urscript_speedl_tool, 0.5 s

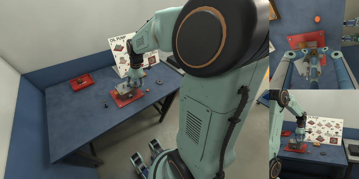R 4 461 434, -1 100 0, -11 0 -99, 21, tips 0 -19 147, 16 9 147, -16 9 147. Camera 554, 0 76 65, 100 0 0

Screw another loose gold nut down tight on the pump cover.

speedl(in_tool([0.000, 0.000, 0.001, 0.00, 0.00, 0.30]), a=5)
rq_move(238)
set_thumb([0.000, 0.009, 0.000])
set_index([-0.010, -0.006, 0.000])
set_middle([0.010, -0.006, 0.000])
